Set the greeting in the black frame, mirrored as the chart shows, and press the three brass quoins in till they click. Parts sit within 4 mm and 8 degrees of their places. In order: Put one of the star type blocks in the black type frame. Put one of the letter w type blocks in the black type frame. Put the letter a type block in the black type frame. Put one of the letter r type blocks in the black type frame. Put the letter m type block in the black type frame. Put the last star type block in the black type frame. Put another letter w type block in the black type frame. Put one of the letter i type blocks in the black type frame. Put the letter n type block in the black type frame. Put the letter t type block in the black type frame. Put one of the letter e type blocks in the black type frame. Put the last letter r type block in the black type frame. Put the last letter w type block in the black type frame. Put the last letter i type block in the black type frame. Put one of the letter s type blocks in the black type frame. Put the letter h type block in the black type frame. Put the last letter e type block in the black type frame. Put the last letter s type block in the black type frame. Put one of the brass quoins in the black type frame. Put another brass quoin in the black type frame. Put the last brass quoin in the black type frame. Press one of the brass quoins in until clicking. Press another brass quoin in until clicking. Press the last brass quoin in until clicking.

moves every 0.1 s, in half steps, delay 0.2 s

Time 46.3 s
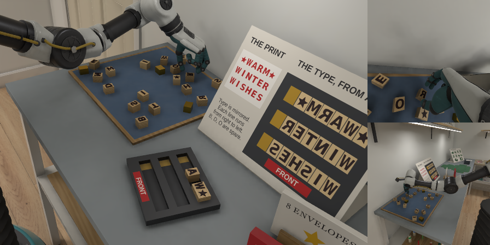C537 R513646513500600499600500498034t514523625i524571626m506571625r490541566l479539559e431604456

R498498498
R498496498500502500500
hold
hold
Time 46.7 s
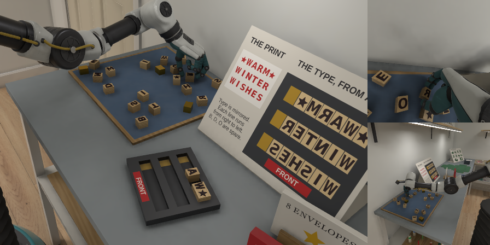C537 R514649513500600499600500497034t514523625i524571626m506571625r490541566l479539559e431603457

R496496498
hold
hold
R496496496
hold
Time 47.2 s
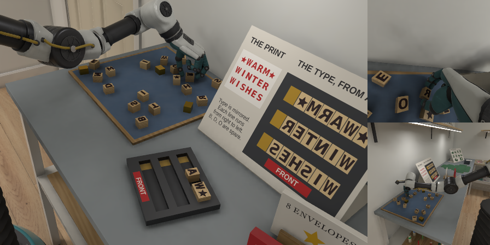C537 R514649513500600499600500497034t514523625i524571626m506572625r490541566l479539559e431603457

hold
hold
Rt501506500i500494500m500495500
hold
Rt500506500i500494500m500495500
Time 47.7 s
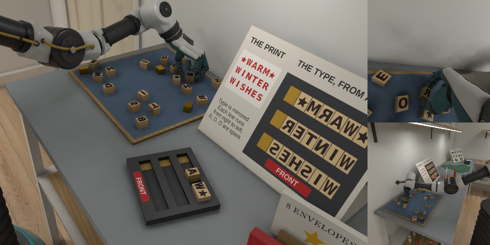C537 R513649513500600499600500497032t515524625i524570626m506571625r490541566l479539559e431604457

Rt500501500m500495500
Rt500504499m500499499
Rt501510497i499495498m500497498r500500498l500501499
Rt502516496i499494498m500495498r500500497l501500497
Rt502515496i499493498m500494498
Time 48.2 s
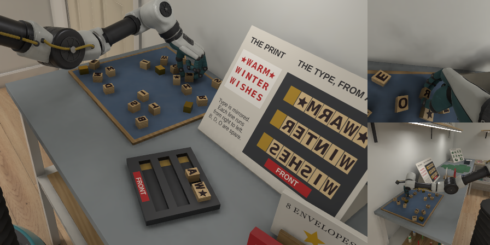C537 R513649513500600499600500497025t515527625i524566626m506567625r490541566l479539559e431604457

R496486498t501514496i499492498r500500497l501501497
R496468498m499493498r500500497l501501497
R496456496502498500500
R495452492502496500500r500500497l500500498
